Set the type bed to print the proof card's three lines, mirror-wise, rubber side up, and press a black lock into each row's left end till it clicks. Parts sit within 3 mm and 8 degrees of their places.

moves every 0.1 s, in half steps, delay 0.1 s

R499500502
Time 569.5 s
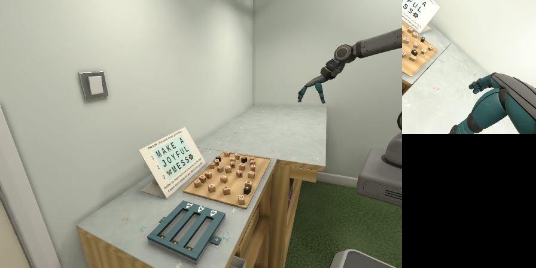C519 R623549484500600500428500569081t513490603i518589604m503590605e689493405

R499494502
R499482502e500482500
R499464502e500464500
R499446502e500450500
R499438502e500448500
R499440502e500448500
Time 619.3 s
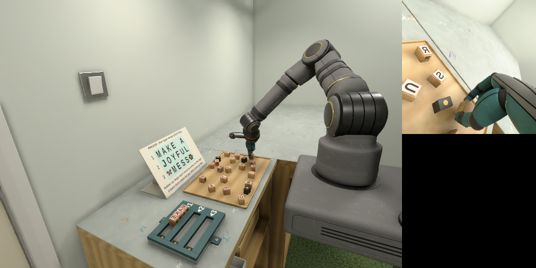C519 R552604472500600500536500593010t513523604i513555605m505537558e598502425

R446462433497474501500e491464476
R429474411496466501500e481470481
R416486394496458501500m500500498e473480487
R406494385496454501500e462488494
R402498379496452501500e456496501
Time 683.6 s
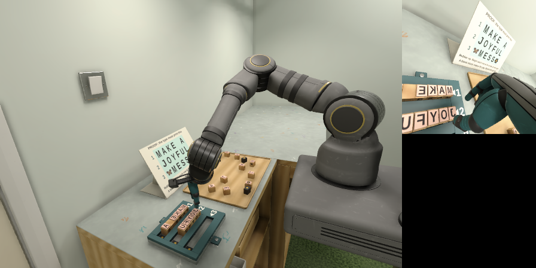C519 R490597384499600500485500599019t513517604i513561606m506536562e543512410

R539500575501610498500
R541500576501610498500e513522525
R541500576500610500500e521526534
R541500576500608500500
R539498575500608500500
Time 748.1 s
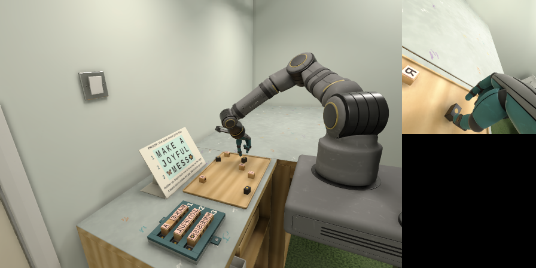C519 R544602473500600500579500561019t513518604i513562605m505536562e586512431

R500516500500502500500
R500532500500504500500t500503500i500499500
R500540500t500505500i500496500
R498536499500502500500
R500524500t499504500
Rt499504500i499496500
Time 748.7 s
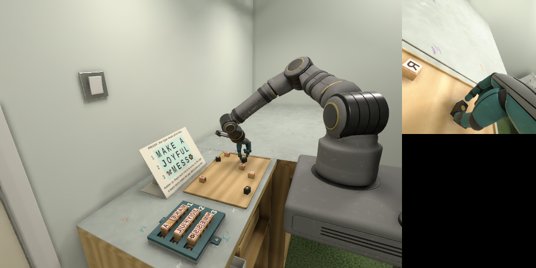C519 R544609473500600500580500560013t513522604i513559605m505536562e584517433

R500504500i500496500
R500500500t500499500i500501500
R500492500t501504499i501497499
R498482499t501508498i501493498m500500498
R497466497t501510497i501490498m500500497
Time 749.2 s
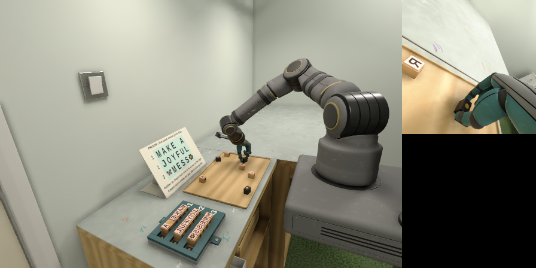C519 R544609473500600500580500560011t513523605i513558605m505536562e584517433

R494452492500496500500
R482446476499488502500t500510497i501490498m500500497
R469450457499478502500m500500497e509460484
R449460430497464501500e501464484
R432474408497452501500t501509498m500500497e490470484
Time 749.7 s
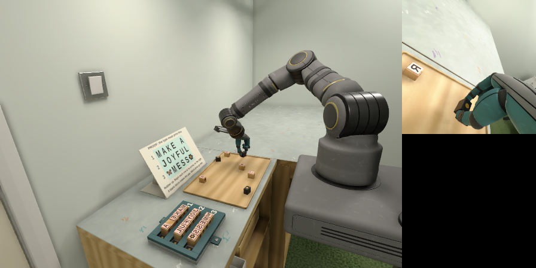C519 R541599468499600500575501566009t513525604i513557605m505536557e586508430

R420486387496442501500e478474485
R413494376495436503500e469478486
R408498371495434503500m500500498e459488489
R406500370495432503500e451494489
R406500370496432501500e445502489
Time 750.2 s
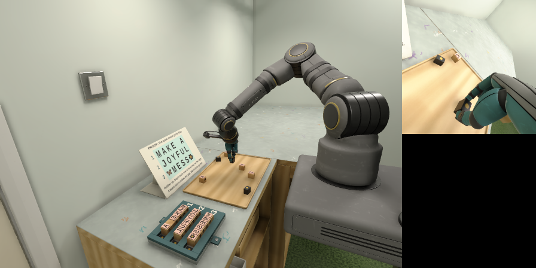C519 R525597446499600497543503590009t513525604i513557605m505536555e581504427

R406500370496432501500e439506487
R406500370496432501500m500501499e435510486
R406500370494432500500e430512482
R407500368494434500500e427514477
R406500370494434500500e426520475
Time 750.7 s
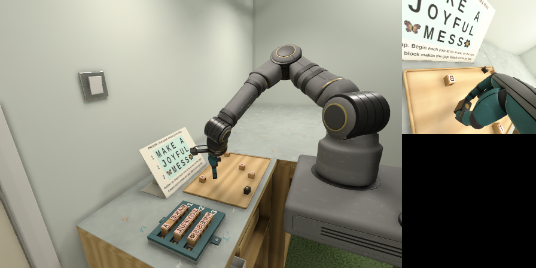C519 R504597417501600494493506600010t513525604i513557605m505537553e567506424

R408500371496434499500e426522469
R406500370496432499500e425526464
R406498370496432499500e427528458
R408498371494432498500e430530455
R412498378494436498500e437530455
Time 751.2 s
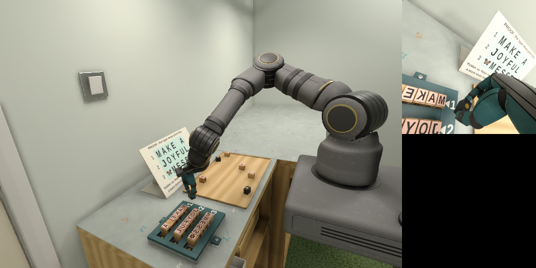C519 R484597389506600493446509584010t513525604i513557605m505537553e550511417

R421500390496442499500e443530455
R436502411498454499500
R450504432498464499500
R467510458498478499500
R481518475497486501500
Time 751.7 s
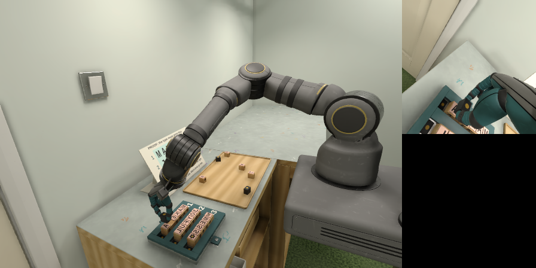C519 R467597365511599494416512554010t513525604i513557605m505537553e537517406

R492528491
R497530497
R499524502
hold
hold
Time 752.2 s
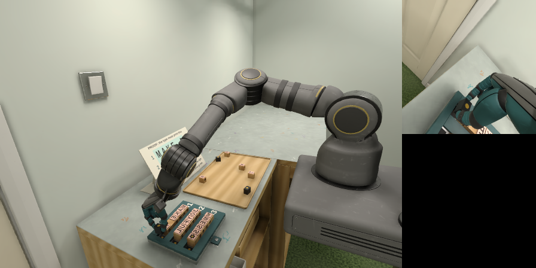C519 R465603362511599494414512550010t513525604i513557605m505537553e535520405

R502500501
hold
R501500503
R505504506501500503500
R506508508503500505500
R506510508
